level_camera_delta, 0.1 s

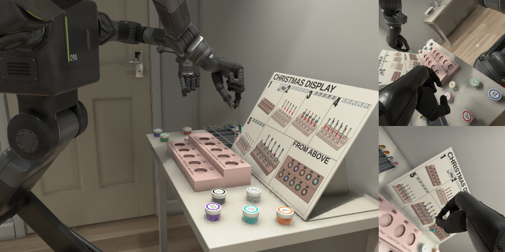R 120 165 844, 24 91 -33, 93 -12 35, 0, tips 16 41 124, 16 55 125, 6 45 63, -10 44 55, -22 42 51. L -18 205 1165, 1 100 0, -6 0 100, 12, tips 17 -28 106, 17 -66 108, 6 -43 74, -10 -40 66, -22 -39 60. Base. Camera 367, 0 26 96, 100 0 0

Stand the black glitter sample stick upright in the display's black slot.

R501517499496508501501t502511496i502489496m500500500r500500500l501499500 L500500500t500501500i500500500m500500499r500500500l500501499 B500500500
